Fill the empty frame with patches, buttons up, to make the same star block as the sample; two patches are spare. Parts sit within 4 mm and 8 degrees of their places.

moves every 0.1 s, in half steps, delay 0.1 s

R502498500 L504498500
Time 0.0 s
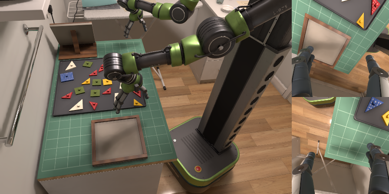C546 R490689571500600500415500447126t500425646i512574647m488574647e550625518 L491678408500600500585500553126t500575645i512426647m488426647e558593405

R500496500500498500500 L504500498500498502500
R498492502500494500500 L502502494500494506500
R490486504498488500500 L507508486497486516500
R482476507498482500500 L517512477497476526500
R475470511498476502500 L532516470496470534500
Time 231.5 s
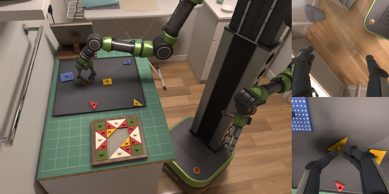C546 R426711477500600500590500544010t500486646i512513646m488513647e527663493 L608714387488590458555542573126t500575645i512426647m488426647e680650440

Rt500505500i500496500m500495500
Rm500494500
Rt500505500i500495500
Rt500506500i500495500m500494500
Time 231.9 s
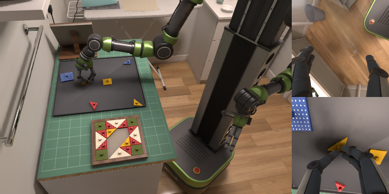C546 R426711477500600500590500544002t500490646i512510646m488508647e527663493 L608714387488590458555542573126t500575645i512426647m488426647e680650440

Ri500495500
Rt500502499i500499499m500498499
Rt500503498i500498498m500498498
hold
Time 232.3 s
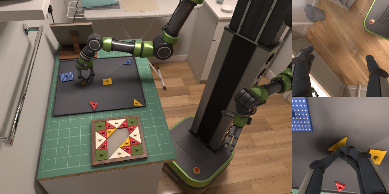C546 R426711477500600500590500544000t500494645i512508646m488505646e527663493 L608714387488590458555542573126t500575645i512426647m488426647e680650440

Rt500504498i500496499m500497499
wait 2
R502492500
R502482500
R502464500
R502450500
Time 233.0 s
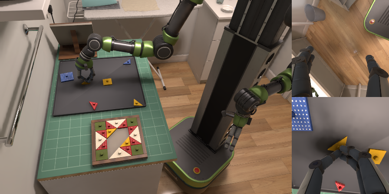C546 R426710477500600500590500544000t500494645i512507646m488504646e527663493 L608714387488590458555541573126t500575645i512426647m488426647e680650440

R502448500
R502454500
R502470500
hold
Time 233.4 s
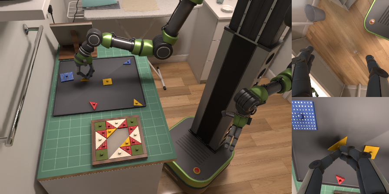C546 R426702477499600500590501544000t500494645i512507646m488504646e526663493 L608714387488590458555542573126t500575645i512426647m488426647e680650440

R502492500500500498500
hold
hold
hold
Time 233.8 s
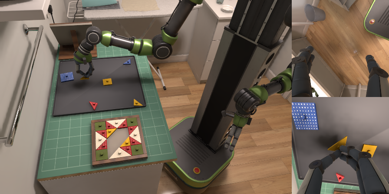C546 R426701477500600500590500544000t500494645i512507646m488504646e526663493 L608714387488590458555541573126t500575645i512426647m488426647e680650440

R507490493500496500500
R516482481500490500500
R535482458500478500500
R554488431500464500500
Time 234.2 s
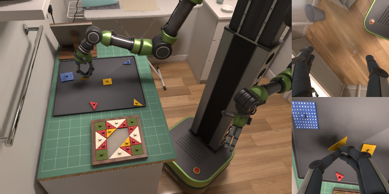C546 R427700476500600500589500546000t500494645i512507646m488504646e527663493 L608714387488590458555541573126t500575645i512426647m488426647e680650440

R576494403500448500500
R593498379500436500500
R604498363498426500500
R609498356498420500500
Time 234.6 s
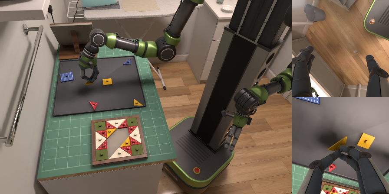C546 R438699461500600501572500569000t500494645i512507646m488504646e534665490 L608714387488590458555541573126t500575645i512426647m488426647e680650440

R612498353498416500500
R612498351498414500500
R614500351498414498500
R614500351498414498500
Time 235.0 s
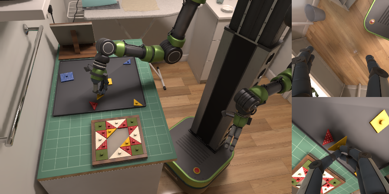C546 R455699437499600501535500594000t500494645i512507646m488504646e538666486 L608714387488590458555541573126t500575645i512426647m488426647e680650440

R612502355498414498500
R607504360498418500500
R596510374498426498500
R584516390498436498500
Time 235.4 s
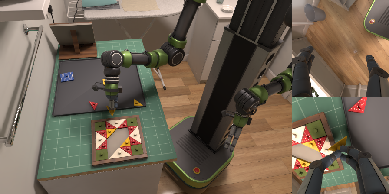C546 R473699415499600501489499599000t500494645i512507646m488504646e538665480 L608714387488590458555541573126t500575645i512426647m488426647e680650440

R568518413498450498500
R552518433498462500500
R533514455498474500500
R521510474498484500500
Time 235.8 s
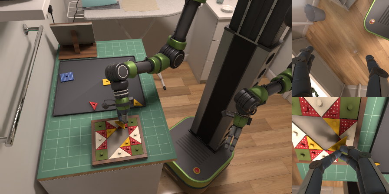C546 R483702400500600501463499593000t500494645i512507646m488504646e537664475 L608714387488590458555541573126t500575645i512426647m488426647e680650440

hold
hold
hold
hold
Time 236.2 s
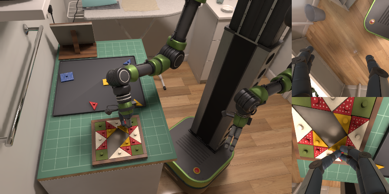C546 R485703398500600500458500591000t500494645i512507646m488504646e537664474 L608714387488590458555541573126t500575645i512426647m488426647e680650440

hold
hold
hold
R499498504
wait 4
R504508501
R504516501500498500500
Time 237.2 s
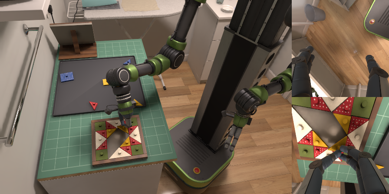C546 R485703398500600500458500591000t500494645i512507646m488504646e537664474 L608714387488590458555541573126t500575645i512426647m488426647e680650440

R504522501
R504522503
R503520505
R503514505
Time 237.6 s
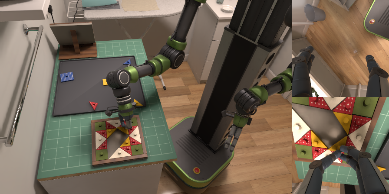C546 R485707398500600500457500590000t500494645i512507646m488504646e538664475 L608714387488590458555541573126t500575645i512426647m488426647e680650440

R503510505
R501508504i500497499
Rt500501499i500499499m500501499
R502502502t500496500i500503500m500506500
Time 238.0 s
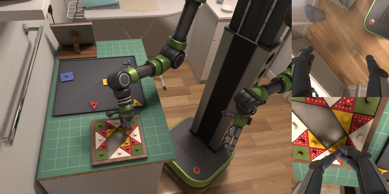C546 R485709399500600500457500590000t500494645i512507646m488504646e538664475 L608714387488590458555541573126t500575645i512426647m488426647e680650440

Rt500493501i500505500m500509501
Rt500493501i500506501
Rt500495501
Ri500502500
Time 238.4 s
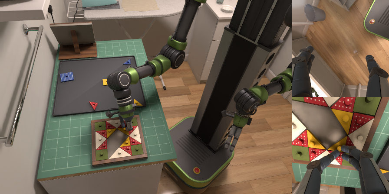C546 R485709399500600500457500590007t500488645i512512647m488511647e538664475 L608714387488590458555541573126t500575645i512426647m488426647e680650440

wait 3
R500488502
R500474502
R495462505500504500500
R489456512500510500500
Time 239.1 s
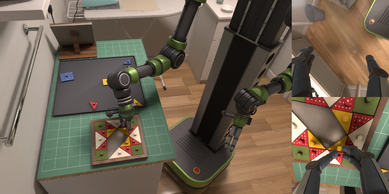C546 R485707399500600500457500590009t500486646i512513646m488512647e538664475 L608714387488590458555541573126t500575645i512426647m488426647e680650440

R475458524500524500500
R458460539500538500500
R440472556500554500500
R426480567500566500500
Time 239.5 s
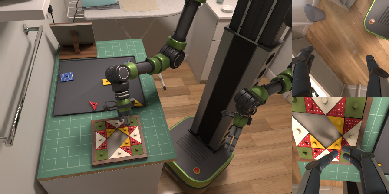C546 R481701403500600500470500595009t500486646i512513646m488512647e537664477 L608714387488590458555541573126t500575645i512426647m488426647e680650440

R416490575500576500500
R409496580500580500500
R407506582500582502500
R407516582502582502500
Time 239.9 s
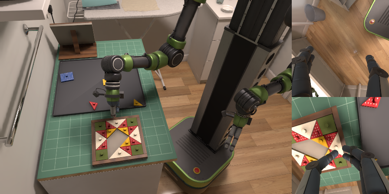C546 R467699414501600500510500599009t500486646i512513646m488512647e537665481 L608714387488590458555541573126t500575645i512426647m488426647e680650440

R409526580502580502500
R413532579502578500500
R421530572500570502500
R431528564500562502500
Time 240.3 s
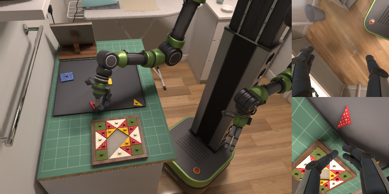C546 R453703427501600500551500586009t500486646i512513646m488513647e535665483 L608714387488590458555541573126t500575645i512426647m488426647e680650440

R443524550502548502500
R458520539502536502500
R473514525502524502500
R485510515
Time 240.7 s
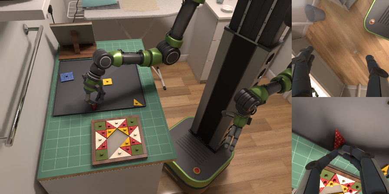C546 R444707435500600500572500569009t500486646i512513646m488513647e533664484 L608714387488590458555541573126t500575645i512426647m488426647e680650440

R493504507500508500500
hold
R500500502500502500500
hold
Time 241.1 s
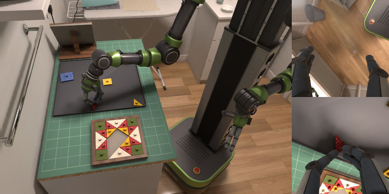C546 R442708436500600500575500566009t500486646i512513646m488513647e533664484 L608714387488590458555541573126t500575645i512426647m488426647e680650440

hold
hold
R504506501
R506512501
R506516501
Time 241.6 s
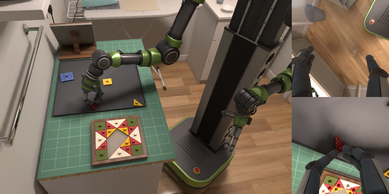C546 R442709436500600500576500566009t500486646i512513646m488513647e533664484 L608714387488590458555541573126t500575645i512426647m488426647e680650440

R504514501
hold
R502504500
hold
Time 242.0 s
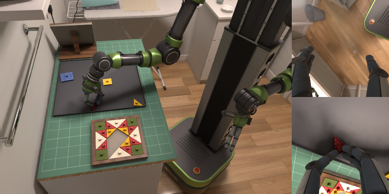C546 R443711436500600500576500566009t500486646i512513646m488513647e533665484 L608714387488590458555541573126t500575645i512426647m488426647e680650440

Rt500505500i500496500m500495500
Ri500495500
Rt500506500m500494500
Rt500506500i500495500m500494500
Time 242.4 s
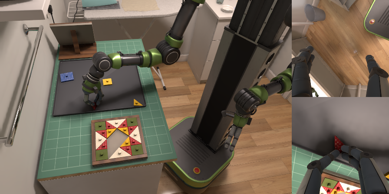C546 R443711436500600500576500566001t500491646i512509647m488508647e533665484 L608714387488590458555541573126t500575645i512426647m488426647e680650440

Rt500502500i500499500m500498500
Rt500503498i500498499m500498499
Rt500503497i500497498m500498498
Rt500505497i500495498m500496498
Rt500504499m500497499
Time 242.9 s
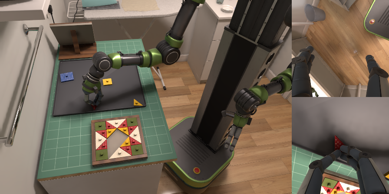C546 R443711436500600500576500566000t500494644i512508646m488505646e533665484 L608714387488590458555541573126t500575645i512426647m488426647e680650440

hold
hold
R502492500
R502482500
R502464500
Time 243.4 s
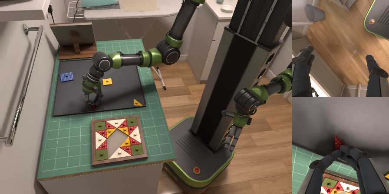C546 R443710436500600500576500566000t500494645i512508646m488504646e533665484 L608714387488590458555541573126t500575645i512426647m488426647e680650440

R502450500
R502448500
R502454500
R502470500
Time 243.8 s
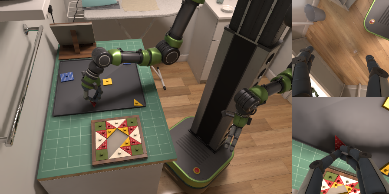C546 R443703436500600500576500566000t500494645i512508646m488504646e533664484 L608714387488590458555541573126t500575645i512426647m488426647e680650440

hold
hold
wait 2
R503490496500494500500
R506482489500488500500
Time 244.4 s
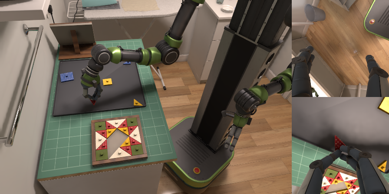C546 R443701436500600500575500566000t500494645i512508646m488504646e532664483 L608714387488590458555541573126t500575645i512426647m488426647e680650440

R514482472500474500500
R523488456500458500500
R531494433500440500500
R538496418500426500500
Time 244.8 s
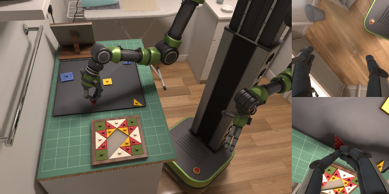C546 R445699431500600500565500576000t500494645i512508646m488504646e531663482 L608714387488590458555541573126t500575645i512426647m488426647e680650440

R545498407500416500500
R547498403498410500500
R548498399498408500500
R548498399498408500500
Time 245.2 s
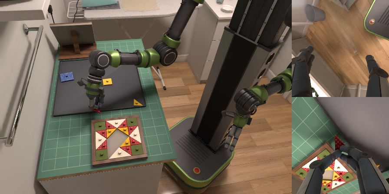C546 R451699417500600501525499597000t500494645i512508646m488504646e527661476 L608714387488590458555541573126t500575645i512426647m488426647e680650440

R546496397498408500500
R548496397498408500500
R549498395498408498500
R549498395498410498500
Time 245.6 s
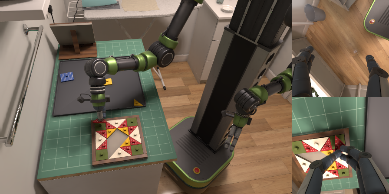C546 R459699400499600501474499597000t500494645i512508646m488504646e522656467 L608714387488590458555541573126t500575645i512426647m488426647e680650440

R548500397498412498500
R547502403498414500500
R543508413498422500500
R537514424498432500500
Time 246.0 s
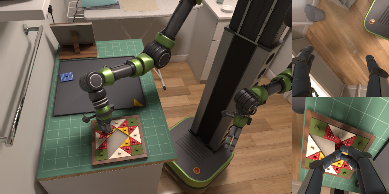C546 R466700384500600500432500573000t500494645i512508646m488504646e516648455 L608714387488590458555541573126t500575645i512426647m488426647e680650440

R530516439500446500500
R523516454500458500500
R516512470500474500500
R510508482498484500500
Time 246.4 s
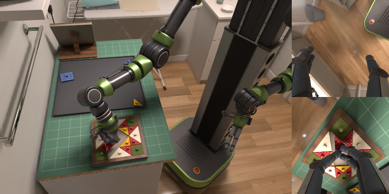C546 R470702374500600500413500550000t500494645i512508646m488504646e513640446 L608714387488590458555541573126t500575645i512426647m488426647e680650440

R505504493
hold
hold
hold
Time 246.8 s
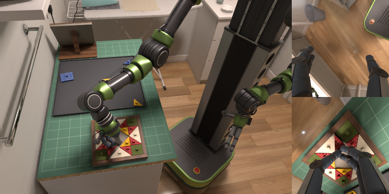C546 R471703372500600500411500546000t500494645i512508646m488504646e513639445 L608714387488590458555541573126t500575645i512426647m488426647e680649440

R502508502
R504518501500502500500
R504522501
R502522500
